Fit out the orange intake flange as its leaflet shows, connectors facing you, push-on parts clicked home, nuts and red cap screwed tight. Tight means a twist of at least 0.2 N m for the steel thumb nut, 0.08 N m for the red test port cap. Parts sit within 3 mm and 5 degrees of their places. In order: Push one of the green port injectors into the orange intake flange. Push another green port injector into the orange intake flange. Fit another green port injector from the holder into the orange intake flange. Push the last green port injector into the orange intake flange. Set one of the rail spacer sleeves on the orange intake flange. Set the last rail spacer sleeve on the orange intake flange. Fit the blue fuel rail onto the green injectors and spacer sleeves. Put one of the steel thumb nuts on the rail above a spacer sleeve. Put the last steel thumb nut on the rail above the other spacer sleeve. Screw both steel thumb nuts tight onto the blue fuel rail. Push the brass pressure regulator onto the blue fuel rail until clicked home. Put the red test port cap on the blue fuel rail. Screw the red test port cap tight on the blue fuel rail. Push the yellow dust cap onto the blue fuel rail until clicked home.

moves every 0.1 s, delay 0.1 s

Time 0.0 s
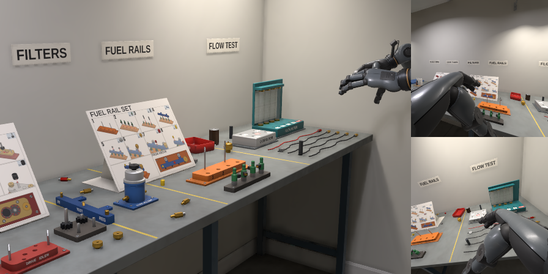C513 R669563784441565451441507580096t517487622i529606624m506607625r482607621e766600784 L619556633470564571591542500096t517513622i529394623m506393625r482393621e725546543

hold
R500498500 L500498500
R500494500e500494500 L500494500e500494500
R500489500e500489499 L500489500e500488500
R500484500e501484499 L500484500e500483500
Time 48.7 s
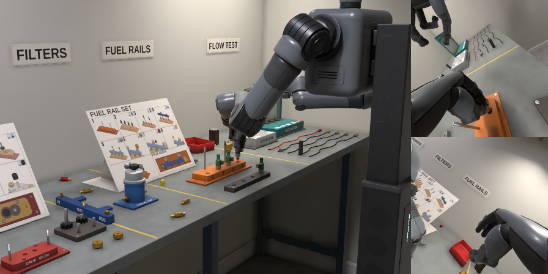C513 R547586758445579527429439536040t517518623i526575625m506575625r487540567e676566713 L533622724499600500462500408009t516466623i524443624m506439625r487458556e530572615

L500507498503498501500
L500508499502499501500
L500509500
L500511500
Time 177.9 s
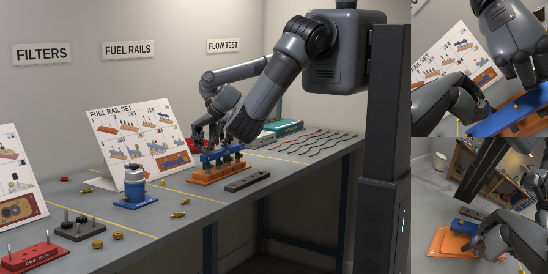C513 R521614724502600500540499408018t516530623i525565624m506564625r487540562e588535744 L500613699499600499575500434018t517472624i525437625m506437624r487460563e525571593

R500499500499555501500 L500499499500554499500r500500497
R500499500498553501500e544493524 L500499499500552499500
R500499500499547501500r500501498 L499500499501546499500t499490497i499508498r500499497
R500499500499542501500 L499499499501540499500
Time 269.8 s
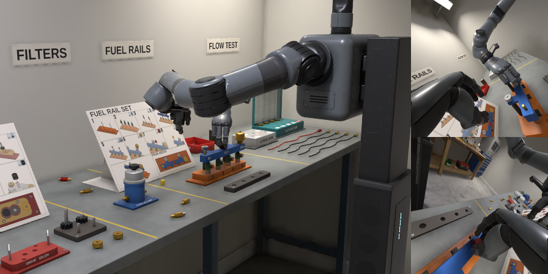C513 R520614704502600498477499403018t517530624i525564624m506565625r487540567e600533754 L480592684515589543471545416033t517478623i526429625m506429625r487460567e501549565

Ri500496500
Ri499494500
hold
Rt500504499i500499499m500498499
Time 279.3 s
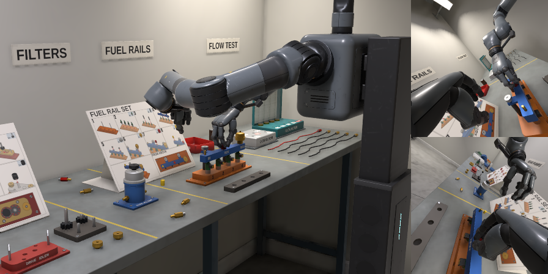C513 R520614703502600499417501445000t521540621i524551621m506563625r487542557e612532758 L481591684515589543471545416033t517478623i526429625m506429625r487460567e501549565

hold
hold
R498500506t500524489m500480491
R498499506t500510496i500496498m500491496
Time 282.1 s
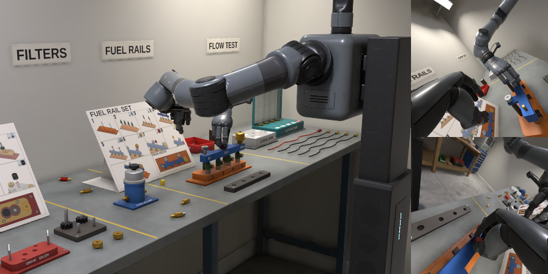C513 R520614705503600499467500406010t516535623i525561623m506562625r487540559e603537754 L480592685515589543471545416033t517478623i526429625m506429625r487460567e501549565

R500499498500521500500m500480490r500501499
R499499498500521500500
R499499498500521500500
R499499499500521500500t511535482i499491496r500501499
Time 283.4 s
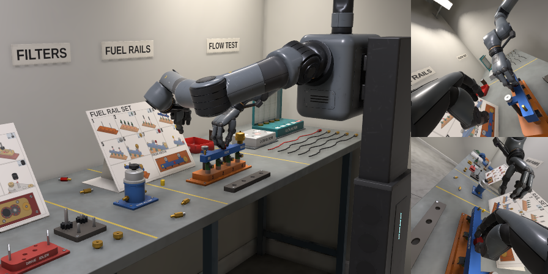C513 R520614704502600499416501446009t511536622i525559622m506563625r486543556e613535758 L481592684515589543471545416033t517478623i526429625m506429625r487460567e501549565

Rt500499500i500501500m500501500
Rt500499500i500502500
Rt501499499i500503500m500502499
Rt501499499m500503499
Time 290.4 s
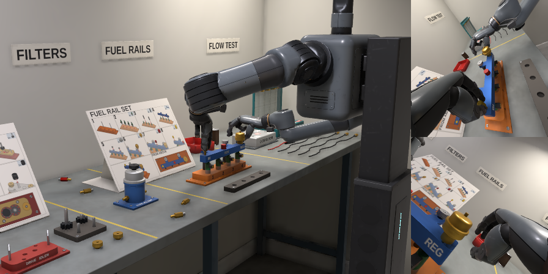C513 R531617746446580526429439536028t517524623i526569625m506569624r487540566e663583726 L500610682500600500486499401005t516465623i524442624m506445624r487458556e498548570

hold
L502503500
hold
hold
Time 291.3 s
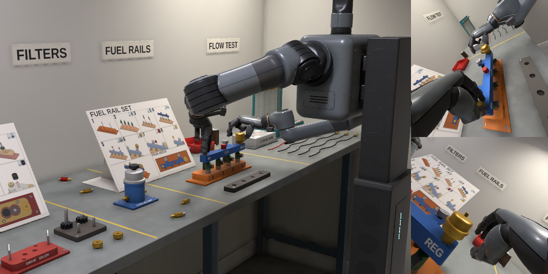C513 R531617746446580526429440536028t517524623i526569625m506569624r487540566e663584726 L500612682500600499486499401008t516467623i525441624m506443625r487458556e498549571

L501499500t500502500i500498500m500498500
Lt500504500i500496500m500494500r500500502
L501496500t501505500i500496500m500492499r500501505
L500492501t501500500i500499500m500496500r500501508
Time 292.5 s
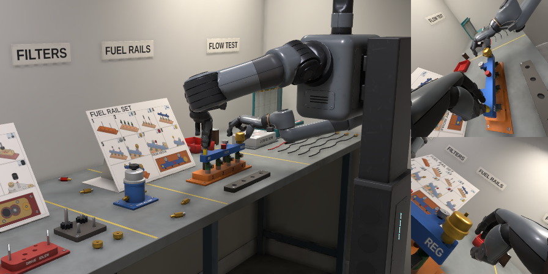C513 R531617746445580526429439536028t517524623i526569625m506569624r487540566e663583726 L500607683500600499486499401000t517462624i524446625m506445625r487460567e498547570

L501509500t501495499i500503499m500503499
L500510499t503479491i499511495m500509495r500500498
L500513498t506463479i498519490m500516490r500500497
L500516499t508455470i498524487m500520487
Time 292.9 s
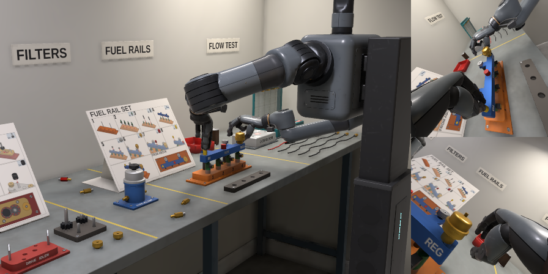C513 R532616746445579526429439536028t517524623i526569625m506569624r487540566e663583726 L500610683499600500486500401000t516458623i524449624m506451622r487459566e498548571

L499516501r500500497
Lr500500497
R498503504500501499500 L499511502t509459472m500516489
L499505502t509459473r500500497
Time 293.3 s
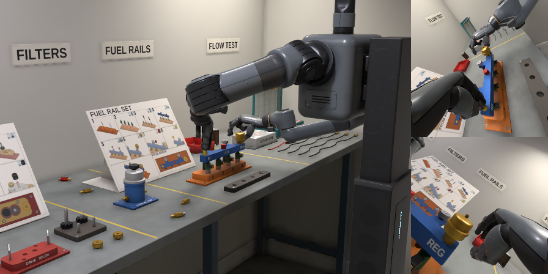C513 R532616746445579527429439536028t517524623i526569625m506569624r487540566e663583726 L501610682499600500487500401000t515456622i524450624m506454621r487459562e498549571

L499499502t508464478i499519490m500512492r500500499
L499494502t504485492i500504496m500499498r500500502
R499499500 L499492502t501508500i501487501m500485502r500500506
Lt501516501i501484501m500481503r500500506
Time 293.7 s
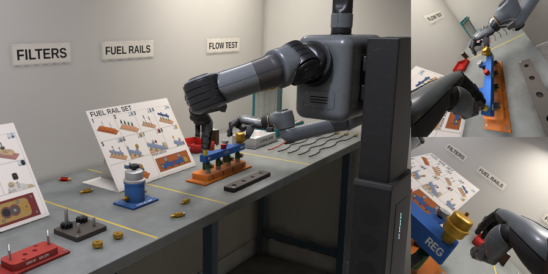C513 R532617746446580527429440537028t517524623i526569625m506569624r487540566e663584726 L500609683500600499486499401000t517456621i524447624m506451621r487460562e498548571

Li501489501
Lt500511502
L500500499i500499500
L500500499
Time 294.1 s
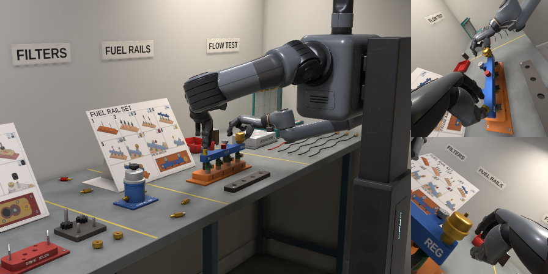C513 R532616746446580527429440537028t517524623i526569625m506569624r487540566e663583727 L500608683500600499486499401020t517471623i525435625m506434624r487460566e498547571

hold
L500501500
L500502500
L500505500
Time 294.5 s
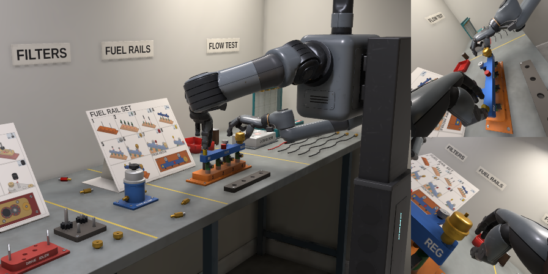C513 R531616746446580527429440537028t517524623i526569625m506569624r487540566e663583727 L500608682500600499486499401021t517472624i525435625m506434624r487460567e498547570

L500508500t500496500i500504500m500503500
L500510499t500494500i500505500m500504500
L500509499i499505500m500504500
Lt500495500i499506500m500505500
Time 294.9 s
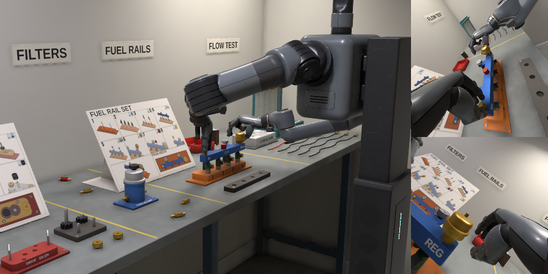C513 R531616746446580527429440537028t517524623i526569625m506569624r487540566e663583727 L500611682500600499486499401014t517468624i525438625m506437624r487460567e498549570

L500501500t500496500i499505500m500505500
Lt500501500i499506500m500505500
Lt500499499i500502499m500500499
Lt501491497i500504498m500503498r500500499
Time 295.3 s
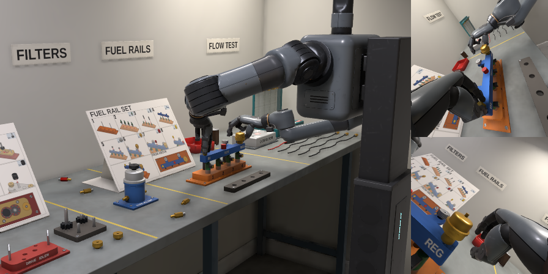C513 R531616746446580527429440537028t517524623i526569625m506569624r487540566e663583727 L500612682500600499486499401009t517467624i524443625m506441625r487460567e498549570

Lt502483495i500506497m500506497r500500497
L499498499i499507497e499496500
L500497500t501488496i500505498m500505498r500500497e498494501
L500496501t500488496i500506498m500507497r500500497e499497500
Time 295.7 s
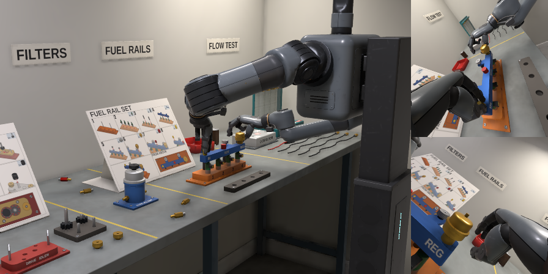C513 R531616746446580527429440537028t517524623i526569625m506569624r487540566e663583727 L500612682500600499486499401005t518464623i524444624m506440625r487459564e498549570

Lt501487495i499507497m500508496
Lt501484494r500500497
Li499508497m500509496r500500497
Lt501483494
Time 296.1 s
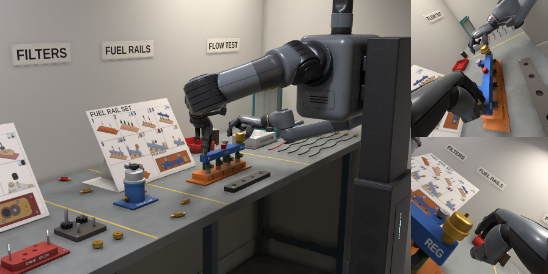C513 R531617746446580527429440537028t517524623i526569625m506569625r487540566e663583727 L500612682500600499486499401005t517464623i524444624m506441624r487459560e498548570

Lr500499497
Lt501488496i500505498m500506497r500499499
Lt500497499i500501499m500502499r500500501
L499499501t500501500i500499500m500499500
Lt500501500i500499500m500499500
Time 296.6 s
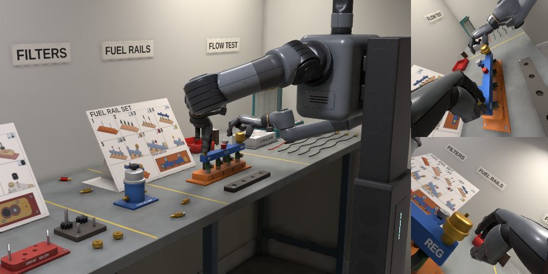C513 R531616746446580527429440537028t517524623i526569625m506569624r487540566e663583727 L500612682500600499486499401008t517466624i524443624m506440624r487459559e498549571

L500499500t500501500i500498500m500498500
Lt500501499i500498500m500497500
Lt500505499i501492500m500493500r500500502
Lt500508499i501491500r500501504
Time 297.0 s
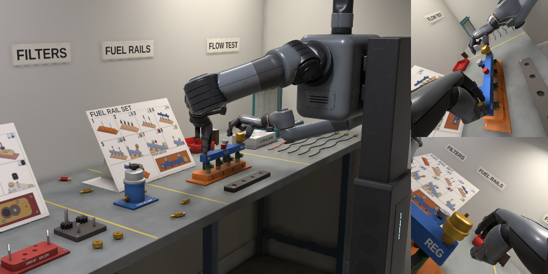C513 R531616746446580527429440537028t517524623i526569625m506569624r487540566e663583727 L500611682500600500486500401012t517468623i525441624m506438624r487459559e498548571

Lt500507500r500501505
L501501499t500503500m500498500r500500505
Lt500501501
hold
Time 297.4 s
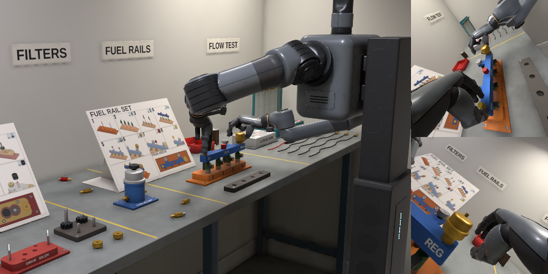C513 R531616746446580527429440537028t517524623i526569625m506569624r487540566e663584727 L500612682500600499486499401026t517475623i525433624m506432624r487460566e498548570

Li500499500r500500501
hold
Rt500499500i500501500m500501500 Lm500499500
R502495502t500493500i501506500m500507500 L498495499501498500500t500506500i501494501m500494500
R504488506t500489500i501510500m500511500 L496489497504495500500t500511500i501488501m500488500
R510484512i501509500 L491486494507492500500t500511500i501489500
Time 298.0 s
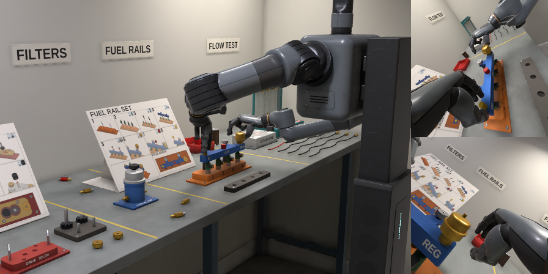C513 R532615747446580527429440537035t517521623i526573625m506573625r487540566e663583727 L499610682500600501489501401032t517478624i526429625m506429625r487460566e498548570

R516484520e515480511 L486487492509489500500
R519484525e518477510 L483489491510487500500
R519485526e518478507 L482490491511486501500
R516488522e514483504 L482491490511486501500
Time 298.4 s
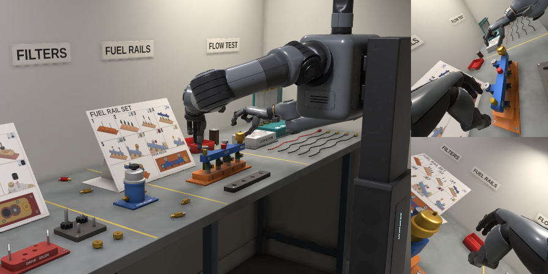C513 R539608756446580527429440537050t517514623i527580625m506580625r487540566e669575731 L493605679499599514506515401050t517486624i527420624m506420625r487460566e502545562

R512491516 L482491490511486502500
R507494509 L482490490511487503500
R503497505 L482490490511487503500
L482490491511486504500
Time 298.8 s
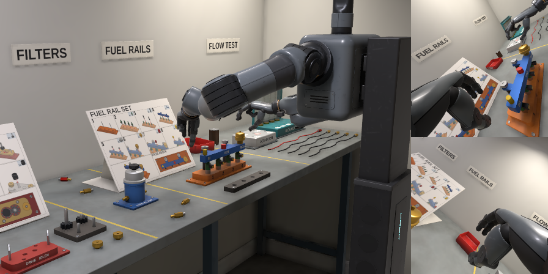C513 R544605762446580527429440537050t517513623i527580625m506580625r487540566e674569732 L485600676491595530525531408051t517487624i527420624m506420625r487460566e509547553

L482491491510486505500
L482491490510486505500
L481491490510485505500
L482491491510486506500
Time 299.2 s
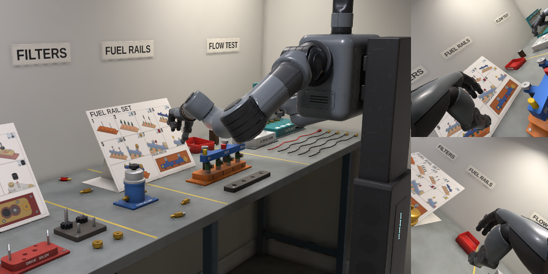C513 R544605762446580527429440537050t517513623i527580625m506580625r487540566e674569732 L477595672478588542540547421051t517487624i527420624m506420625r487460566e521561548

L483491492509487506500
L487493493506489506500
L491496496504492504500
L494498498503495502500
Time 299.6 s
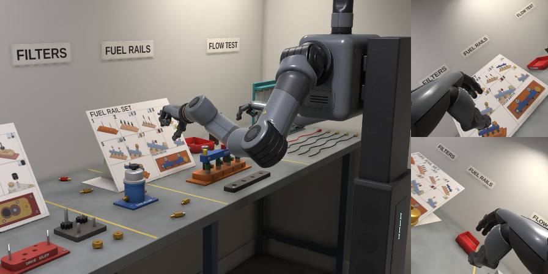C513 R544605762446580527429440537050t517513623i527580625m506580625r487540566e674569732 L469592669464581546549559436051t517487624i527420624m506420625r487460566e534577550

L497499499
L499499499501499501500
hold
hold
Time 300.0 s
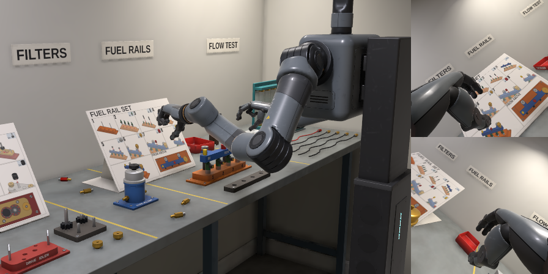C513 R544605762446580527429440537050t517513623i527580625m506580625r487540566e674569732 L468591669461579547550561439051t517487624i527420624m506420625r487460566e538581552

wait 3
L500500501
L500499501
hold
hold
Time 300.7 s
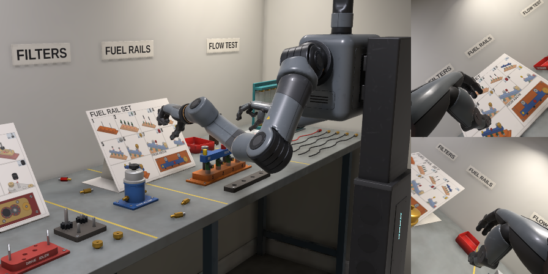C513 R544605762446580527429440537050t517513623i527580625m506580625r487540566e674569732 L468591669461579547550561439051t517487624i527420624m506420625r487460566e538581552

hold
hold
hold
hold
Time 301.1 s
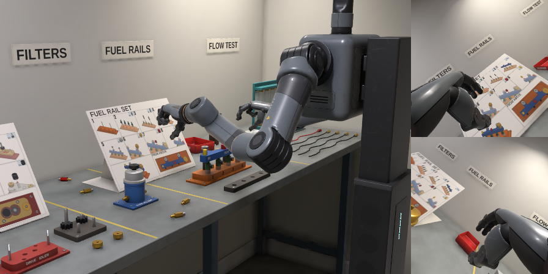C513 R544605762446580527429440537050t517513623i527580625m506580625r487540566e674569732 L468591669461579547550561439051t517487624i527420624m506420625r487460566e538581552

hold
hold
hold
hold
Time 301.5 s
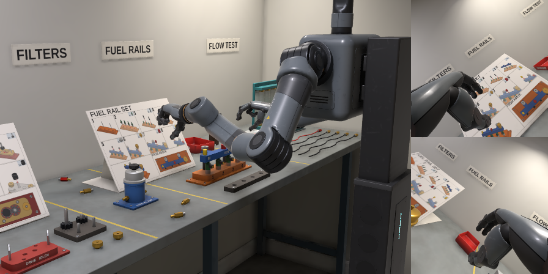C513 R544605762446580527429440537050t517513623i527580625m506580625r487540566e674569732 L468591669461579547550561439051t517487624i527420624m506420625r487460566e538581552

done
